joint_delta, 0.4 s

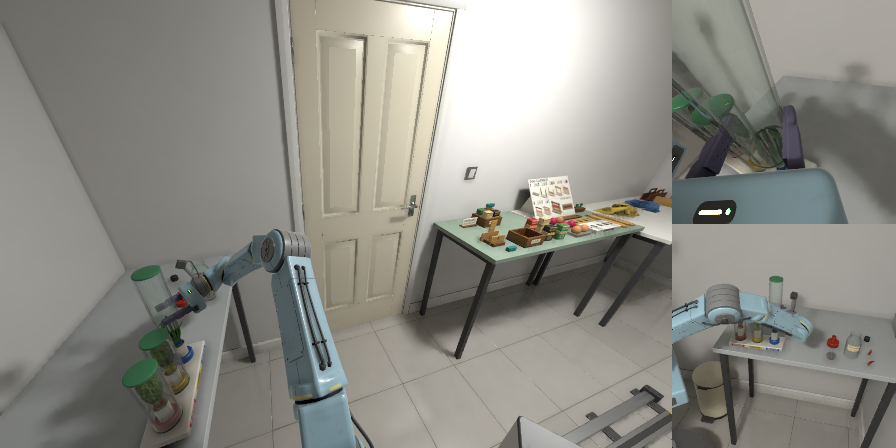R joints 41 54 35 85 32 93 24, 639 -18 1065, 14 99 -6, 99 -14 1, 55. Torso joints 522. Base. Camera -11 107 1541, 49 -76 -43, -84 -54 0

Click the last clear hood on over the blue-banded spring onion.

R489584481500491466441489 B500500500
